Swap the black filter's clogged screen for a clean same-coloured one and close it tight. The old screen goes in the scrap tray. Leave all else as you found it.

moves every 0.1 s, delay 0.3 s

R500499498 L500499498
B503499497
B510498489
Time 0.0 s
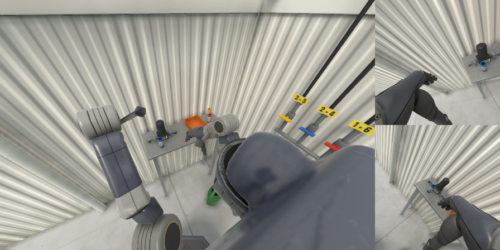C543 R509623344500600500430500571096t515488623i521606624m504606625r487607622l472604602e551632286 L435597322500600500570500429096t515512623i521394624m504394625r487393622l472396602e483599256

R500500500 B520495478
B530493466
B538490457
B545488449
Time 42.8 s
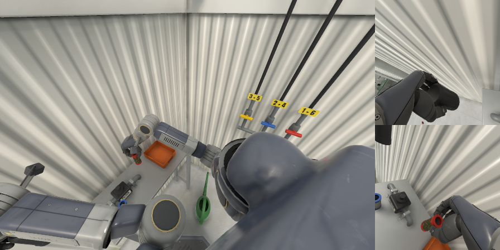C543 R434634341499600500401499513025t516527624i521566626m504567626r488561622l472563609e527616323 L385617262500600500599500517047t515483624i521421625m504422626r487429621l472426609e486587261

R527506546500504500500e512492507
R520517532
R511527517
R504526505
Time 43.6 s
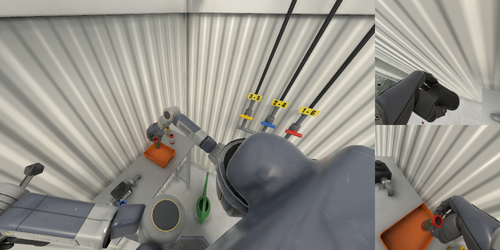C543 R452645371500600499402500520025t516527624i521566626m504567626r488561622l472563609e537615324 L385616262500600500599500517047t515483624i521421625m504422626r487429621l472426609e486587261

hold
hold
hold
R499498498t500519494m500492497
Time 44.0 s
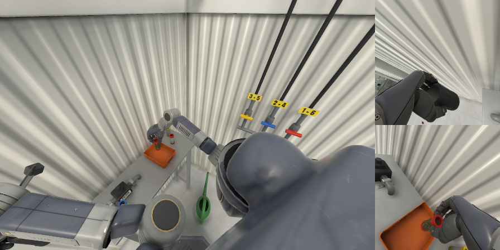C543 R452647371500600500402500520025t516527624i521566626m504567626r488561622l472563609e537616323 L385616262500600500599500517047t515483624i521421625m504422626r487429621l472426609e486587261

hold
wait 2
R500509498
R500519498
R500525498
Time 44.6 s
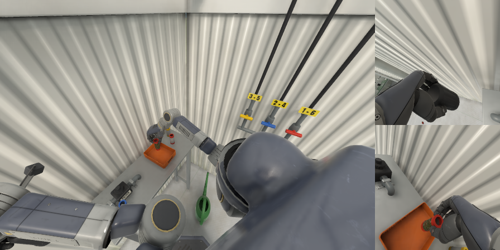C543 R451647370500600500402500520024t515527624i521566626m503567626r488561622l472563609e536616323 L385616262500600500599500517047t515483624i521421625m504422626r487429621l472426609e486587261

R500525499
R500520498
R500512498
R500505499
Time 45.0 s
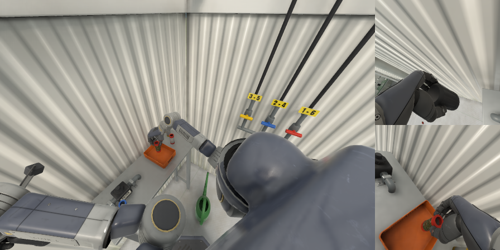C543 R451654370500600500402500520024t515527624i521566626m503567626r488561622l472563609e536619320 L385616262500600500599500517047t515483624i521421625m504422626r487429621l472426609e486587261

hold
hold
hold
hold
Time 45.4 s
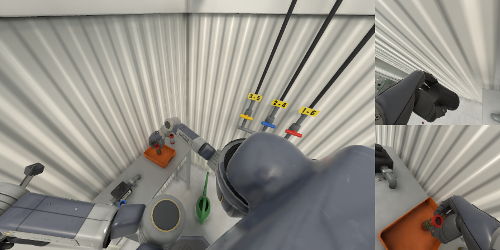C543 R451660370500600500402500520024t515527624i521566626m503567626r488561622l472563609e536620318 L385616262500600500599500517047t515483624i521421625m504422626r487429621l472426609e486587261

Rt500514497i500491498m501494498
R500498498t500505499i500497499m500498499
Rt500499500i500501500m500501500r500501500l500501500
R501497498t500498500i499502500m500502500r500503500l500503500
R501489499t500497500i500503500m500503500r500504500l500504500
R501479500500501500500t500496500i500504500m500504500r500505500l500505500e503492508
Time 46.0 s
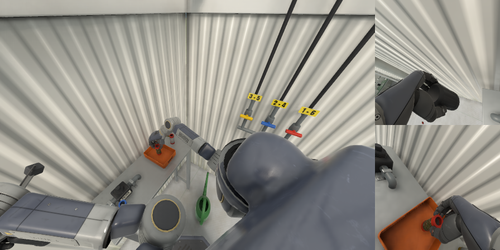C543 R451660370500600500402500520025t515526624i521566626m503567626r488561622l472563609e536620318 L385616262500600500599500517047t515483624i521421625m504422626r487429621l472426609e486587261

R505470506500505500500t500490500i500511500m500510500r500515500l500513500
R512468514500510500500t500492500i500509500r500514500l500513500
R523479528500519500500m501506499l500511500
R532493541500526500500
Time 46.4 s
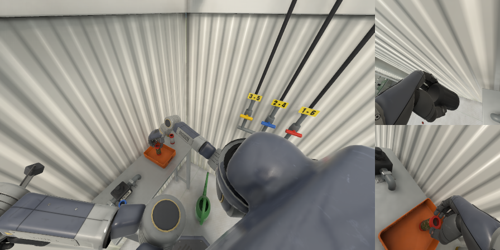C543 R452656371500600500402500521032t515523624i521570626m503571626r488565622l472567609e536619320 L385617262500600500599500517047t515483624i521421625m504422626r487429621l472426609e486587261

R533501541500526500500
R528502535501522500500
R518504522501515499500
R510506512500509499500e502498502
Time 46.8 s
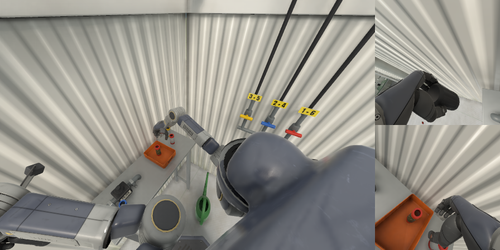C543 R461647383500600500411500545048t515515624i521579626m504579625r488578622l472580609e539617322 L385617262500600500599500517047t515483624i521421625m504422626r487429621l472426609e486588261

R504504504500504500500 Lt503469492
hold
hold
R503505500
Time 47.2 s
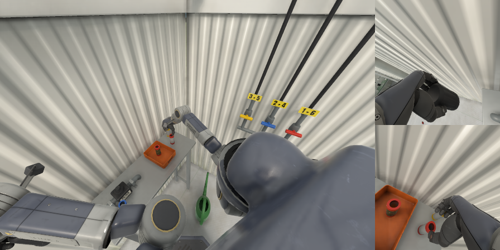C543 R469650394500600500425500566049t515515624i521579626m504579625r488579622l472580609e540616322 L385617262500600500599500517047t515483624i521421625m504422626r487429621l472426609e486588261

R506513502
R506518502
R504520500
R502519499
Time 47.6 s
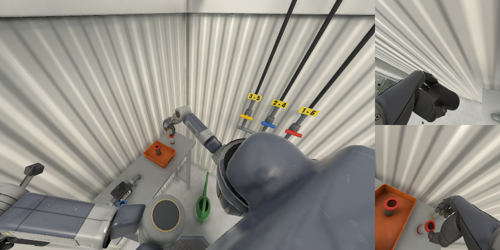C543 R470651395500600500425500566049t515515624i521579626m504579625r488579622l472580609e540617322 L385616262500600500599500517047t515483624i521421625m504422626r487429621l472426609e486587261

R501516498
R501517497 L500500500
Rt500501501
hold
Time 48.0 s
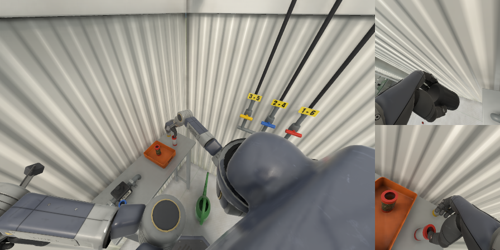C543 R472657397499600500425499566049t515514624i521579626m504579625r488579622l472580609e540618321 L385616262500600500599500517047t515483624i521421625m504422626r487429621l472426609e486588261

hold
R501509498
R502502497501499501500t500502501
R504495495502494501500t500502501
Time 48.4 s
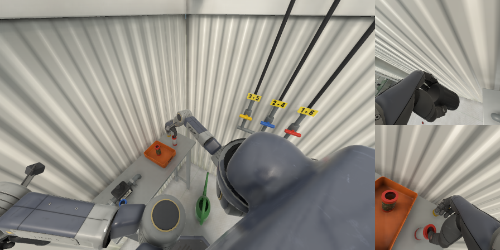C543 R471657398500600500425501567050t515514624i521579626m504579625r488579622l472580609e539617323 L385617263500600500599500517047t515483624i521421625m504422626r487429621l472426609e485588262

R507489491502490501500
R509488489501487501500
R509493488501485501500t500499500
R507498490500487501500e508496501
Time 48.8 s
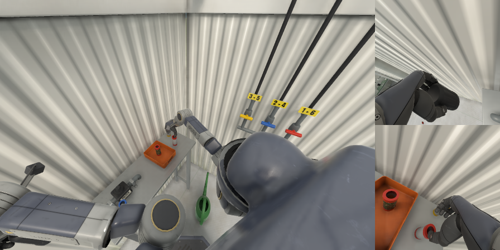C543 R472656396501600499423501564048t515516625i521579626m504579625r488579622l472580609e541617321 L385617262500600500599500517047t515483624i521421625m504422626r487429621l472426609e486587261

R505500493500491500500
hold
R501500499500499500500
R500499499
